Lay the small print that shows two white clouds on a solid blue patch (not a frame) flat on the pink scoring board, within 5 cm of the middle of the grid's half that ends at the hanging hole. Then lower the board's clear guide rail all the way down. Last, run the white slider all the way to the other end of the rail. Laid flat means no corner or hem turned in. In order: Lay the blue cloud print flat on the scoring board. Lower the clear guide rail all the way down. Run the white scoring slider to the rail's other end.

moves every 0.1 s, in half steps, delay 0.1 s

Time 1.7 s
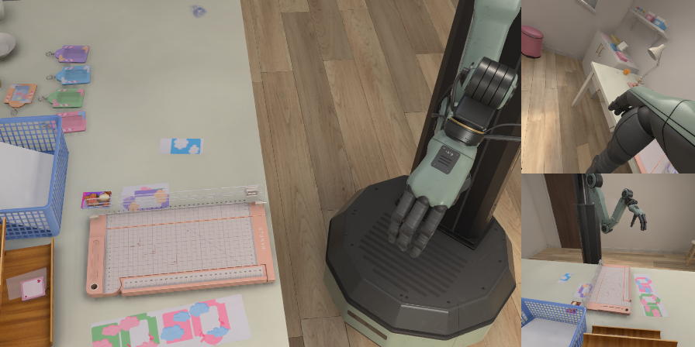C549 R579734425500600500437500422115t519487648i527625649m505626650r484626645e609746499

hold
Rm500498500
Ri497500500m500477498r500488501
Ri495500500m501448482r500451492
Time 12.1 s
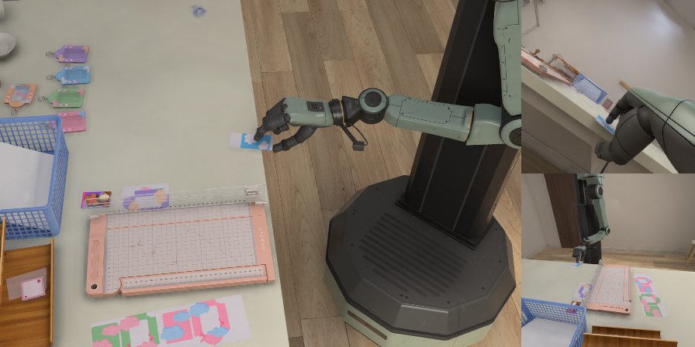C549 R508793528430571492430429492026t519525649i520588650m508552590r486548580e652764518

R493488493t500510500i501490500
R493488491t500511500i501489500
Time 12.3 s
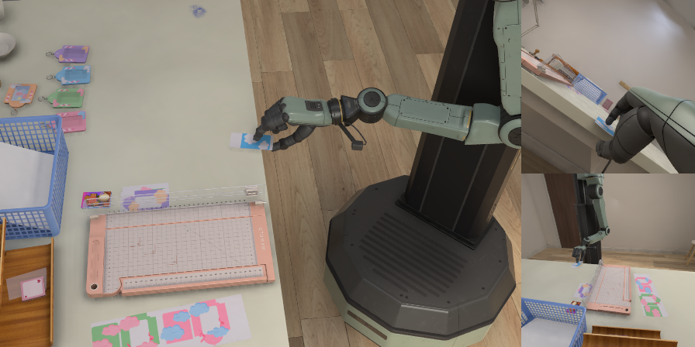C549 R508792528430571492430429492022t520528649i520585650m508552590r486548580e651764519

R493488493t500502499i500497499m500500499r500500499
R495488495t500504499i500495499m500500496r500500497
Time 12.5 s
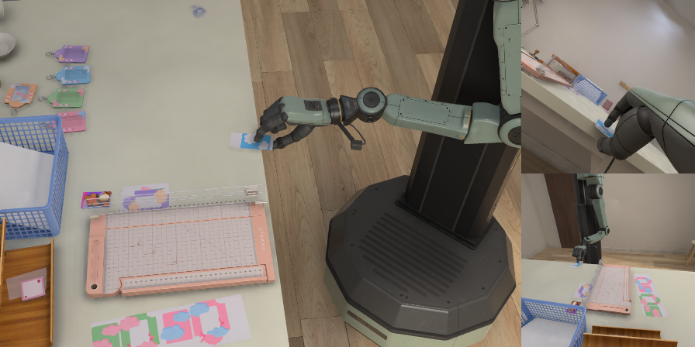C549 R507790527430571492430429492010t520536649i521577650m508552590r486548580e651764520

R497488495t500499500i500498500m499500500r501500500
R498484498t500502501m500500501r500500501
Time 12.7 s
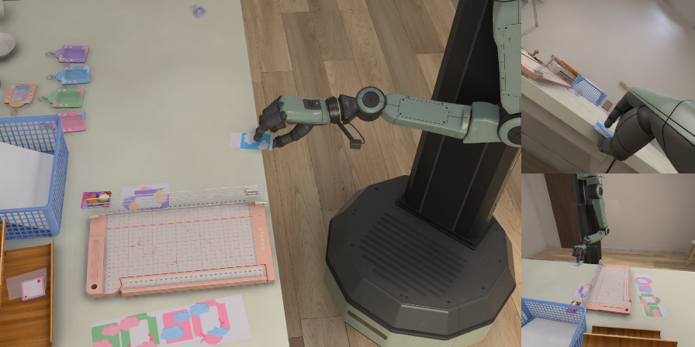C549 R506789526430571492430429492010t520535648i521576650m508553589r486549579e651765520

R498482500t500502501i500498501
R498480500t500499500i500499500
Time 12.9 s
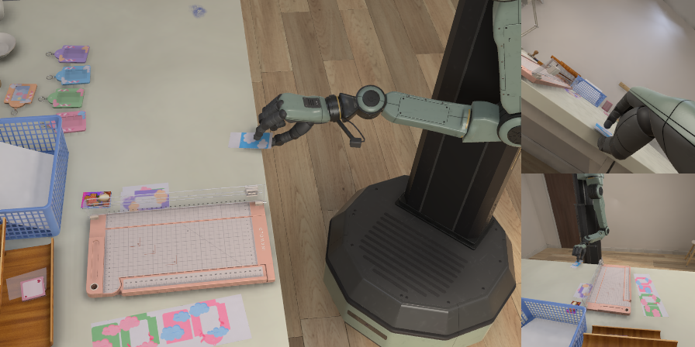C549 R506787526430571492430429492008t520536649i521574650m508552589r487548580e651765520

R498480500t500504499i501495499m500500498r500500498
R500482500t500502500i500499500m499500500r501500500
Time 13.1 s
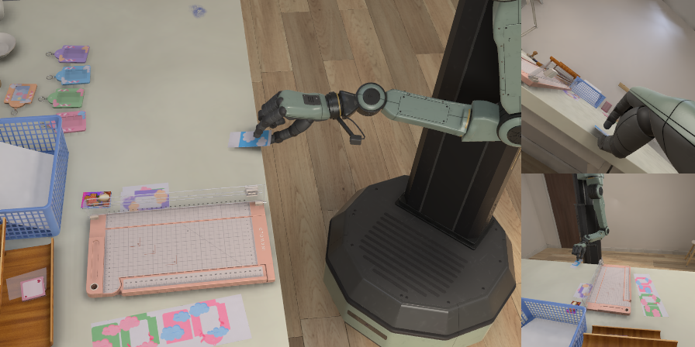C549 R506785526430571492430429492007t520537649i521573650m508552590r486549580e651765520

R500486500r501500500
Rm500500501r500500501
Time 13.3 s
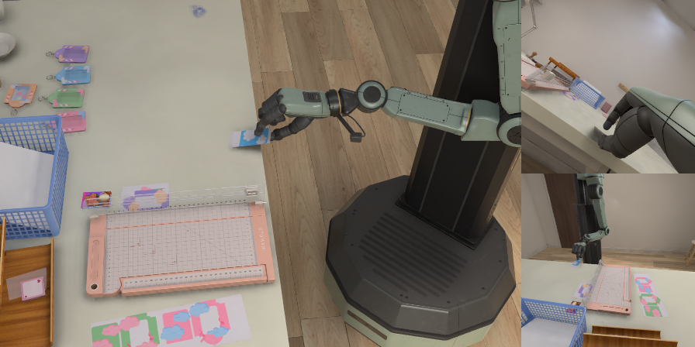C549 R506783526430571492430429492004t520539648i521571650m508552589r487548579e651765520

Ri500501500
hold
hold
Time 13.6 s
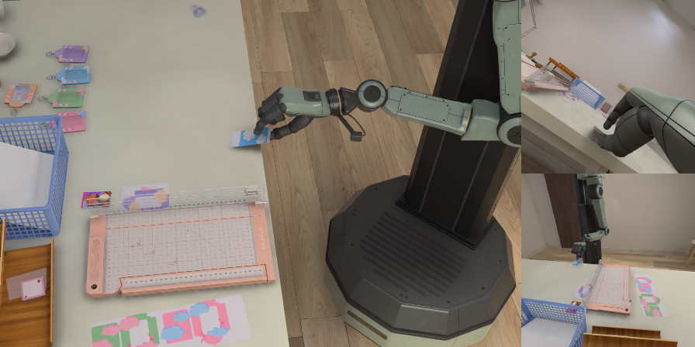C549 R506783526430571492430429492005t520539649i521573650m508553589r487549580e651765520

Rt500504500i501496500
Rt500506500i501495500
Ri501495500
Rt500505500i500495500
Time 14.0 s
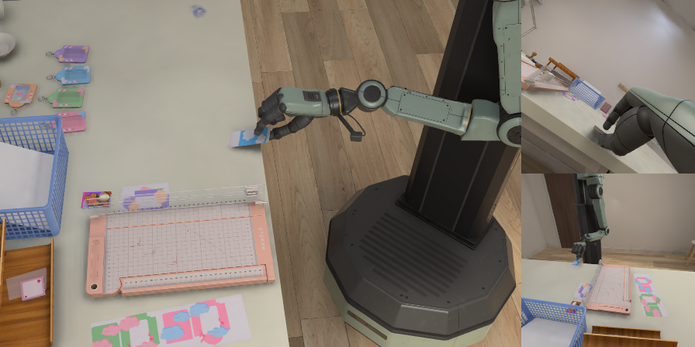C549 R506783526430571492430429492000t520542649i522570650m508553589r487549580e651765520

Rt500505500i500495500
Rt499505500i500495500
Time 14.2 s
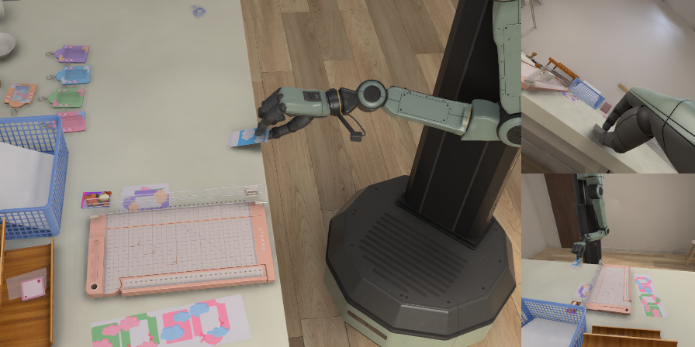C549 R506783526430571492430429492000t520545649i522567651m508553589r487549580e651765520

R500494500t500505500i501494499
R498482500t500506499i501493498
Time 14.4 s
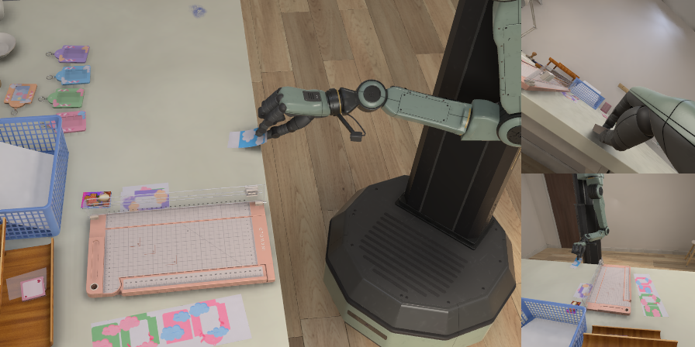C549 R506783526430571492430429492000t520547649i522565651m508553589r487549580e651765520

R496466499t500505499i501496499
R494452499t500509497i501492497m500500498r500500498
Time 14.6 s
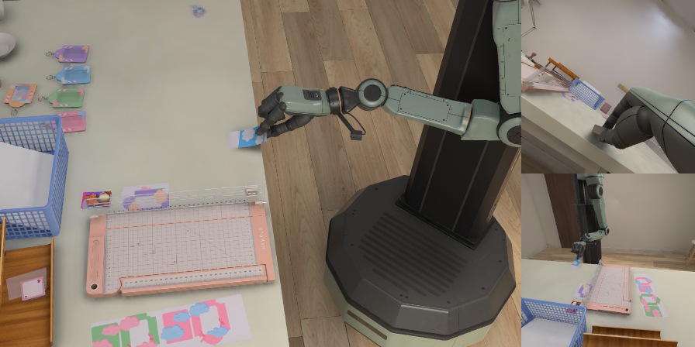C549 R506782526430571492430429492000t520547650i522565651m508553589r487549580e650765521

R490444499m500500496r500500496
R486442498
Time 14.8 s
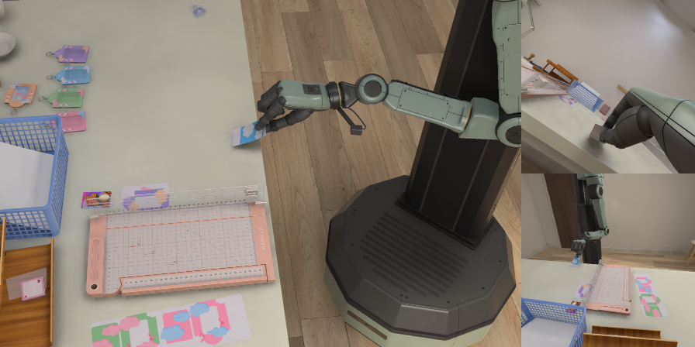C549 R505777526430571492430429492000t520547650i522565651m508553589r487549580e650765521

R484448498m500500496r500500496
R486460498m500500496r500500497
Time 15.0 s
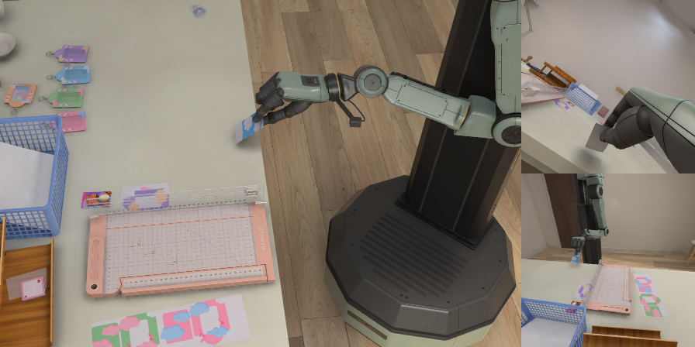C549 R503769526430571492430429492000t519548649i522566651m508553586r487549576e647766522

R490474499m500500496r500500497
R496488499m500500496r500501497
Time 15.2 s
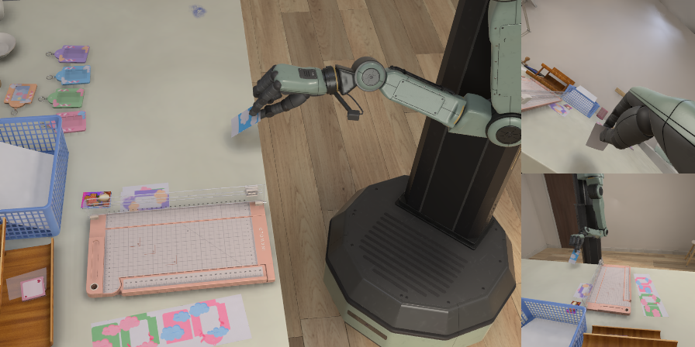C549 R502765526430571492430429492000t519548649i522566651m508553584r487549574e645767522

R498498500
hold
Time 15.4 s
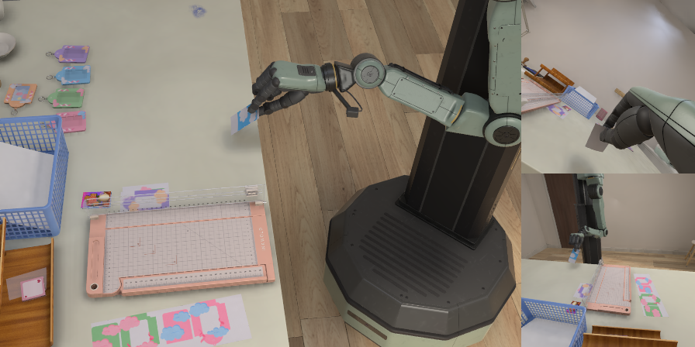C549 R501763525430571492430430492000t519548649i522566651m508553582r487549573e644767523

Rr500501499
R497498495
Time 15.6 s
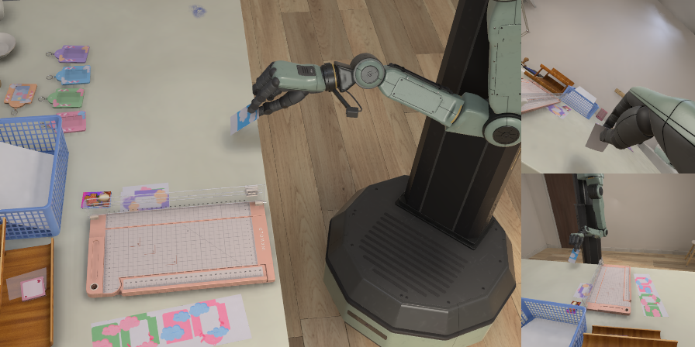C549 R501763526430571492430429492000t519548649i522566651m508553580r487550571e643767523

R487492480
R473486464
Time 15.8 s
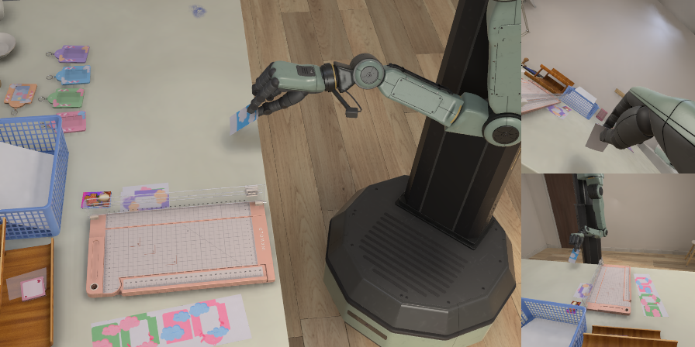C549 R500763525430571492430429492000t519548649i522566651m508553580r487550571e643767523

R459480446
R451476432
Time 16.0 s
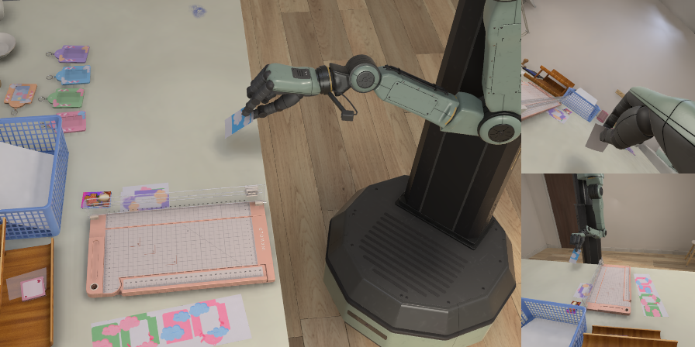C549 R498761521430571492430429492000t519548649i522566651m508553580r487550571e641768525

R446472424
R442470421
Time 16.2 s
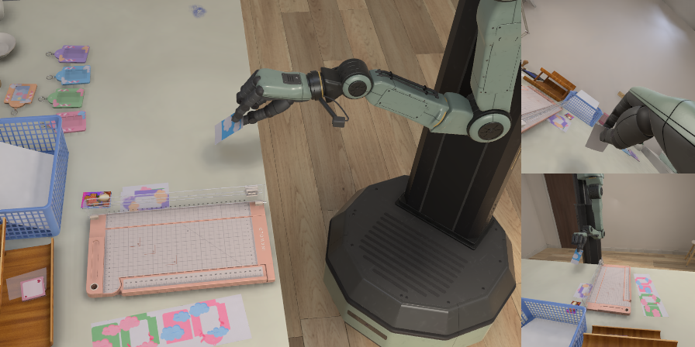C549 R491758512430571492430429492000t519548649i522566651m508553580r487550571e634769528

R443470419
R443470419
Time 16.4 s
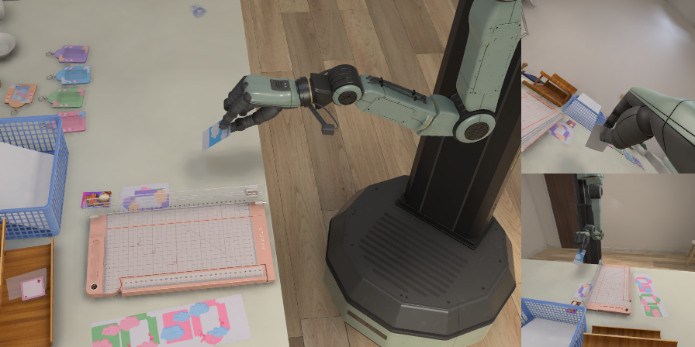C549 R486756505430571492430429492000t519548649i522566651m508553580r487550571e625770529

R441474419500498500500
R441480419
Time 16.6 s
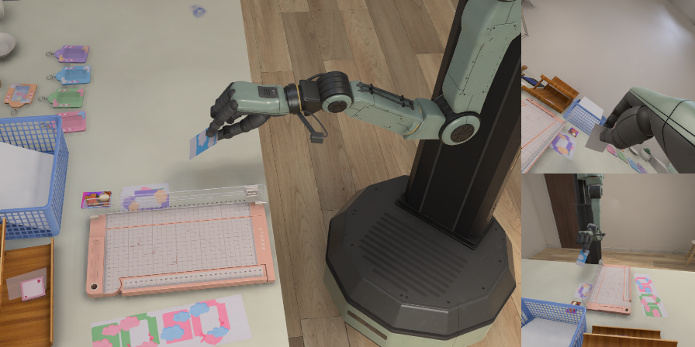C549 R478752493430571492430429492000t519548649i522566651m508553580r487550571e615771527

R443486419
R443490417
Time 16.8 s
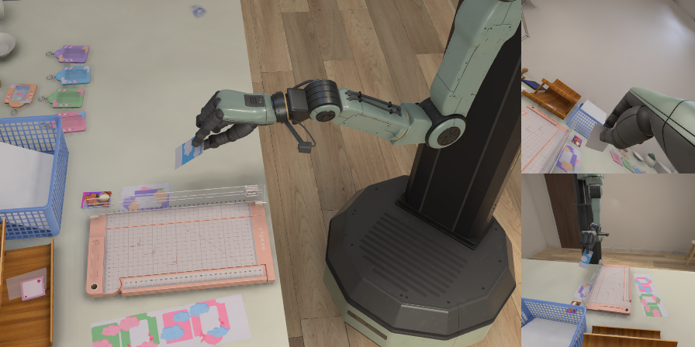C549 R471750484430571492430430492000t519548649i522566651m508553580r487550571e606770523

R441494415
R441498415
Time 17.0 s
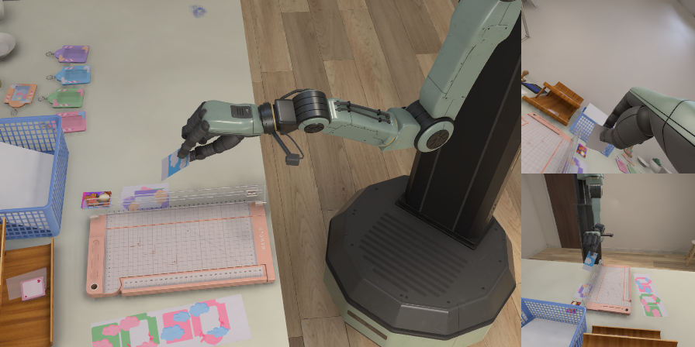C549 R465748475430571492430429492000t519548649i522566651m508553580r487550571e598768519

R441500417
R444510421
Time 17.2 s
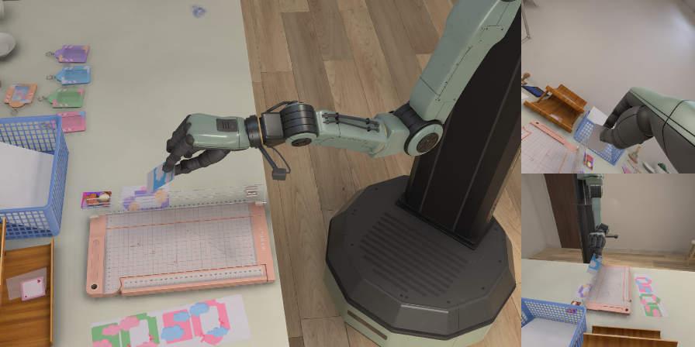C549 R458748465430571492430429492000t519548649i522566651m508553580r487550571e590766514

R453534433
R462558452
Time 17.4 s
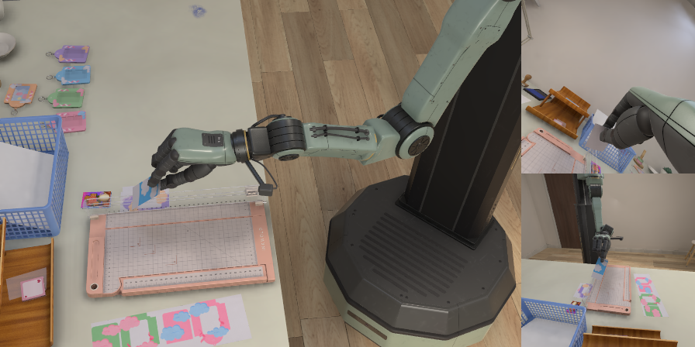C549 R452750456430571492430429492000t519548649i522566651m508553580r487550571e583763509

R477576477
R491582495
